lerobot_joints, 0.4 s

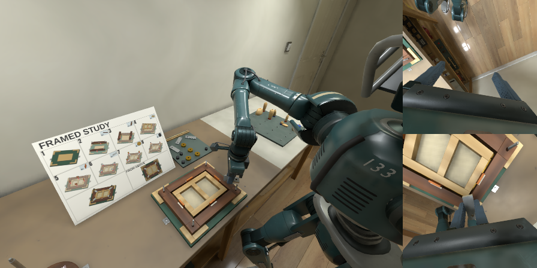R joints 103 48 -115 133 -97 76 91, 324 -176 899, 4 -6 -100, -10 -99 6, 21. L joints -19 123 29 124 119 -78 44, 349 290 1057, 0 0 -100, 0 100 0, 110. Torso joints 381. Base. Camera 482 296 1432, -6 -82 -57, -100 3 6
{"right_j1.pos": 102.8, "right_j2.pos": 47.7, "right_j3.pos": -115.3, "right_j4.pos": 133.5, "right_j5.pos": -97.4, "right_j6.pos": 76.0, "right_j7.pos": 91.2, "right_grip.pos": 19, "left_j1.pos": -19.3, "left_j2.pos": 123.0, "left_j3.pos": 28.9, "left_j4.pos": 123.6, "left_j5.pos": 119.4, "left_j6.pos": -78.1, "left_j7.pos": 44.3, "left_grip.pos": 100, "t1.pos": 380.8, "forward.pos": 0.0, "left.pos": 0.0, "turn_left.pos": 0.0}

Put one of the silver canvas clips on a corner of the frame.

{"right_j1.pos": 101.5, "right_j2.pos": 46.0, "right_j3.pos": -115.4, "right_j4.pos": 133.4, "right_j5.pos": -98.7, "right_j6.pos": 75.5, "right_j7.pos": 92.0, "right_grip.pos": 9, "left_j1.pos": -19.3, "left_j2.pos": 123.0, "left_j3.pos": 28.9, "left_j4.pos": 123.6, "left_j5.pos": 119.4, "left_j6.pos": -78.1, "left_j7.pos": 44.3, "left_grip.pos": 100, "t1.pos": 380.8, "forward.pos": 0.1, "left.pos": 0.0, "turn_left.pos": 0.0}
